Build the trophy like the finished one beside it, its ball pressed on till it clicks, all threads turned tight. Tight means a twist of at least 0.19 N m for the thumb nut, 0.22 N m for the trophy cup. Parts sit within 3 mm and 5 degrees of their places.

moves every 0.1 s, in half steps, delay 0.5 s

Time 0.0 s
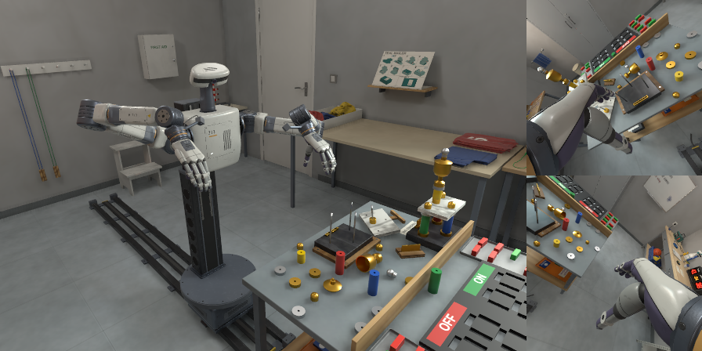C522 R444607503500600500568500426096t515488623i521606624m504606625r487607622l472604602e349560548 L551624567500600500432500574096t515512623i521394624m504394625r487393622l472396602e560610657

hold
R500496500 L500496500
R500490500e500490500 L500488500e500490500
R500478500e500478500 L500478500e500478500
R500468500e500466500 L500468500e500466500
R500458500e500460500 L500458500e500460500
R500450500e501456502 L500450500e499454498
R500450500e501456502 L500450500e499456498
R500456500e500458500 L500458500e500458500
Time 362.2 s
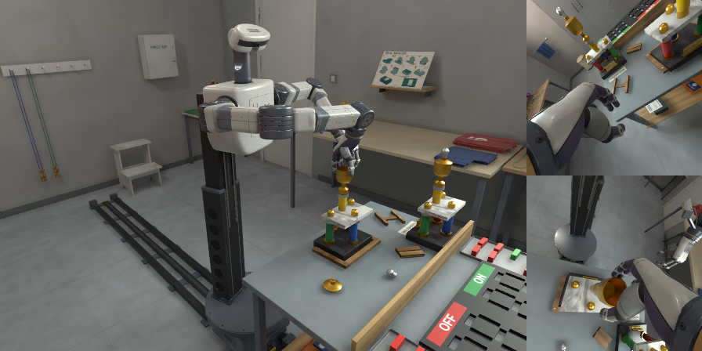C522 R571616534513596475458528586068t515505624i523588625m506588626r490540566l479539559e509557487 L594642618500600500433500574035t515478624i524428625m506428626r490460566l479461560e565569714

R502500499498454501500t500504500i500495500m500495500
R501500502500508500500t500504500i500495500m500495500
R502500503500568500500t500499500i501500500m500499500
R503500505500606500500t500503500i500498500m500498499e488506486
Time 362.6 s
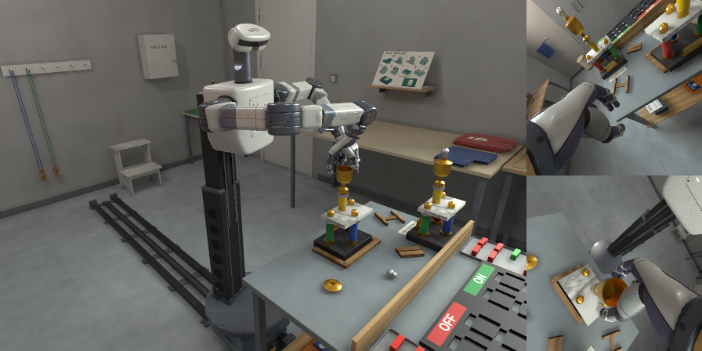C522 R571616534527596492409528529067t515506624i523587625m506587626r490540566l479539559e515555492 L594642618500600500433500574035t515478624i524428625m506428626r490460566l479461560e565568714

R503500505502618499500t501508500i499496500m500496499r500501498l500500498
R505500504501622497500t501512499i499494500m500493499r500500497e473498474
R505500504500620500500l501500497
R506500503500620500500i499492500m500493499r500500497e465490471
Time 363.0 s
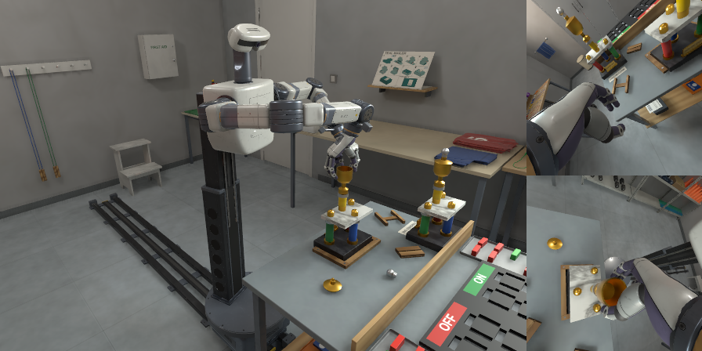C522 R571616534528596501404528496057t515510624i524582625m506582626r490540566l479539559e516554494 L594642618500600500433500574035t515478624i524428625m506428626r490460566l479461560e565568714

R505500501502620499500t500510499r500500497l501501498e460480470
R506500499501620497500l501500498
R506500499499620498500i499493499r500500497l500500498e459468477
R507500496500618500500e468454488
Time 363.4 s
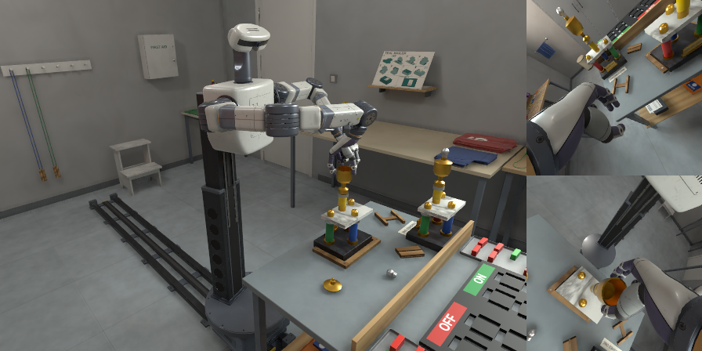C522 R571616534522596483424528559056t515511625i524582625m506582625r490540565l479539558e512556490 L594642618500600500433500574035t515478624i524428625m506428626r490460566l479461560e565568714

R507500496500612500500r500501497l500500498e474440499
R504500495500608500500e484430512
R504500495500606500500
R503500494500604500500r499501498l500501499
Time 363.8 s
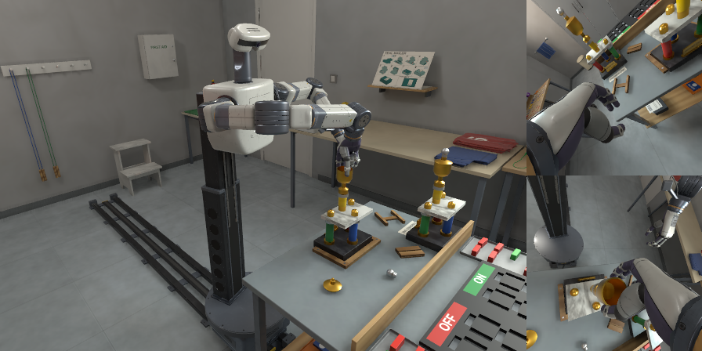C522 R571616534498596473508528596054t515512624i524581626m506582626r490540561l479540555e504552484 L594642618500600500433500574035t515478624i524428625m506428626r490460566l479461560e565568714

R501500495500604500500e506438535
R501500495500604500500
R499498494500610500500t499511499r500501499l500501499
R499498494501616502500e528460549
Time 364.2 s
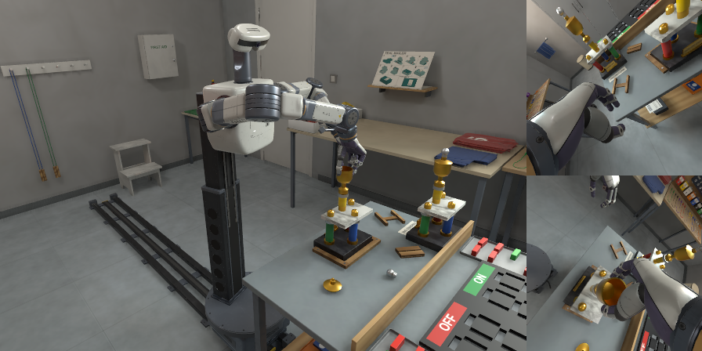C522 R572616534478596483576527559054t515512624i524581625m506581625r490541558l479540553e499541483 L594642618500600500433500574035t515478624i524428625m506428626r490460566l479461560e565568714

R497500495501620502500
R495500496500620500500e534490540
R495498496500596500500t500506500i499497500m500497500e527516515
R498498497501548502500t501500500i500501500m500499500
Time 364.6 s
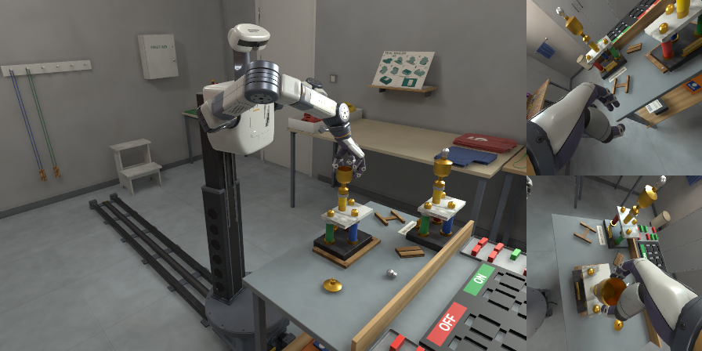C522 R572616534473596503596527490054t515511624i524581625m506581625r490541557l478541552e500528490 L594642618500600500433500574035t515478624i524428625m506428626r490460566l479461560e565569714

R499500498501514502500t501498500i500502500m500502500
Rt501496500i500504500m500504500
Rt500495500i500507500m500508500r500499502l500499501
Rt500495500m500506500r500497503l501497503
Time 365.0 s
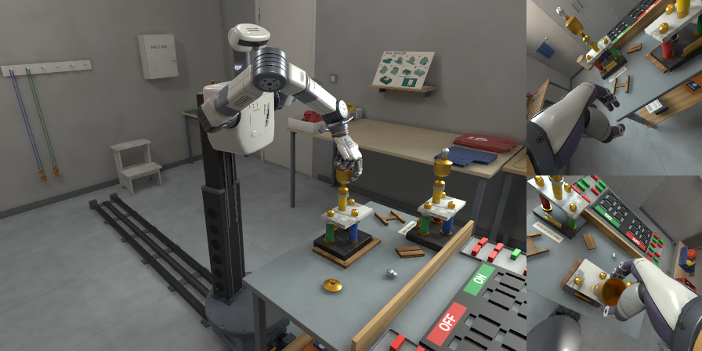C522 R572616533485596523555527421054t514511624i524581625m506581625r490542556l478541551e506522499 L594642618500600500433500574035t515478624i524428625m506428626r490460566l479461560e565568714

Rt500498500r500499506l501498505
Rr500499504l501499503
Ri499500500r500500503l500500502
R501500502500476500500r500500502l500500502
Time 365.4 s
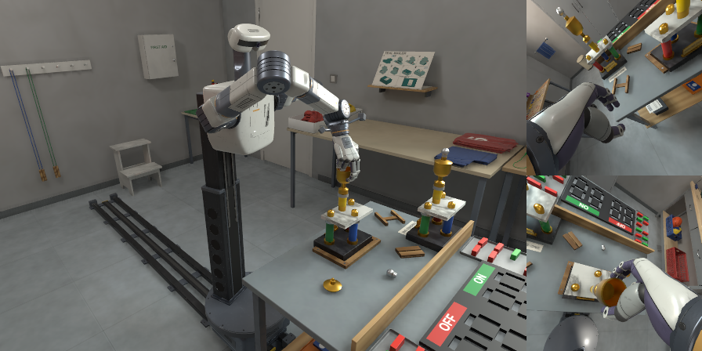C522 R571616533490596525536527411059t515509624i524583625m506583626r490542556l478541551e508524499 L594642618500600500433500574035t515478624i524428625m506428626r490460566l479461560e565569714

R504500502500432500500r500500502
R504500502500402500500r500500502
R502500503500394500500r500500502l501500502e469522458
R502500503500392500500r500500502
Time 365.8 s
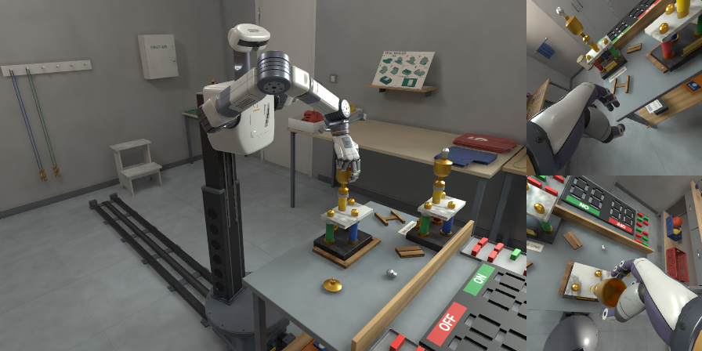C522 R572616533490596525537528411069t515505624i524589625m506589626r490540561l479539555e508524499 L594642618500600500433500574035t515478624i524428625m506428626r490460566l479461560e565569714

R501500506500388500500r500500502e474532462
R501500506500390500500l500500501
R500500504500394500500
R499500503500396500500e492572466
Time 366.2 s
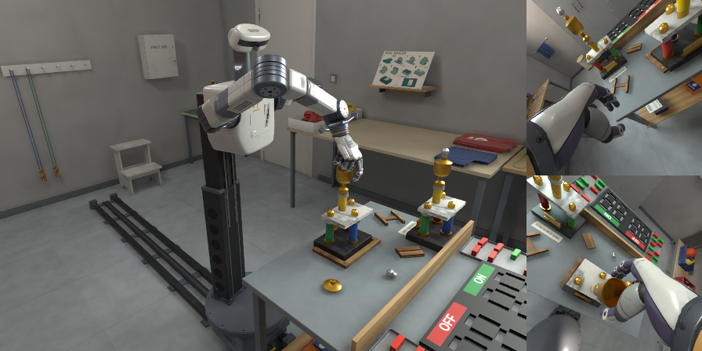C522 R572616534480596519569528434069t515505624i523588625m506589626r490540563l478539557e504527494 L594642618500600500433500574035t515478624i524428625m506428626r490460566l479461560e565569714

R497500502502396499500
R497502502500394500500
R498500504499394498500e519544501
R496500505500390500500
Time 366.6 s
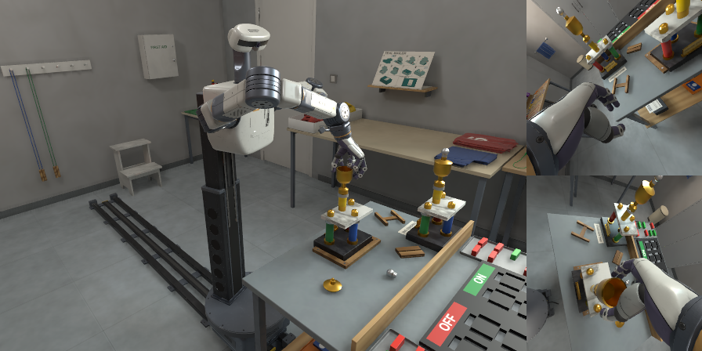C522 R572616534472596501596528494069t515505624i523588625m506589626r490540565l479539559e499534486 L594642618500600500433500574035t515478624i524428625m506428626r490460566l479461560e565569714

R495500503500388500500e532532516
R494502501500388500500
R495500499500390500500e534516524
R496500498500392500500
